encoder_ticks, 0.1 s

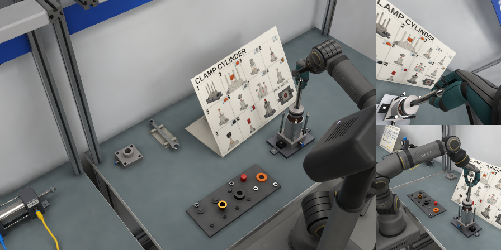R joints -54 -35 -63 96 -44 67 21, 387 -239 265, -4 0 -100, 87 -49 -4, 7, tips 13 28 104, 20 50 105, 5 45 105. Torso joints 512. Base. Camera -277 667 1220, 56 -39 -72, -60 -80 -3
1433,1649,1332,3144,1545,2814,2283,7,13,28,104,20,50,105,5,45,105,512,0,0,2048

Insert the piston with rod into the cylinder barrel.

1387,1660,1280,3129,1552,2826,2276,0,14,42,99,18,40,102,5,41,104,512,0,0,2048
